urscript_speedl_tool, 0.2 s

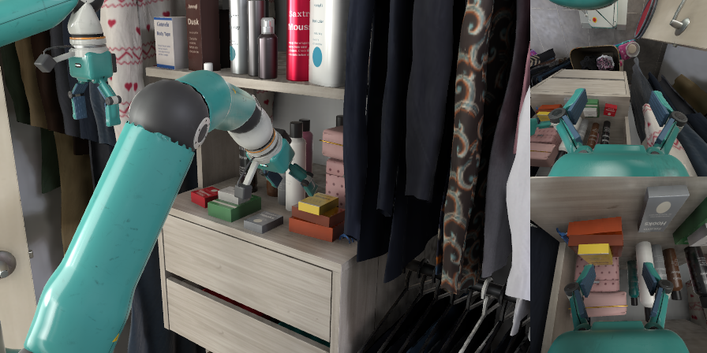R 55 353 1041, 43 74 52, -77 0 63, 76. L -324 222 1040, 0 100 0, -77 0 64, 96. Camera 453, 0 31 95, 100 1 0

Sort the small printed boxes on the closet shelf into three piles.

speedl(in_tool([-0.002, -0.130, 0.017, 0.00, 0.03, -0.02]), a=5) # right
rq_move(54) # right
speedl(in_tool([0.000, 0.000, 0.000, 0.00, 0.00, 0.00]), a=5) # left
rq_move(0) # left
